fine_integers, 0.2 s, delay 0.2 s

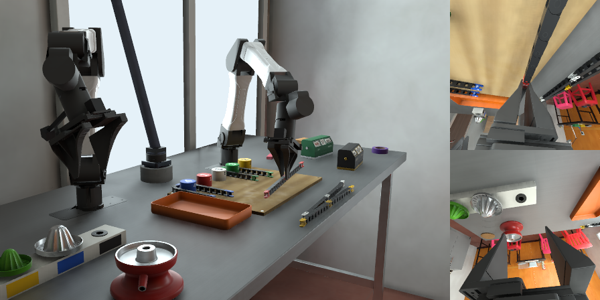R 262 -448 153, 48 7 -87, -16 99 -1, 75. L 395 109 45, 15 -39 -91, 97 23 6, 9. Camera 1040 -1027 388, -59 78 -20, 80 60 1
26205,-44778,15340,-2104,26261,434,7500,39506,10926,4529,17193,21510,-3046,921

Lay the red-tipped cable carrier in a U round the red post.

26206,-44771,15325,-2074,26271,462,7500,32401,8273,7485,17750,21797,-4433,0
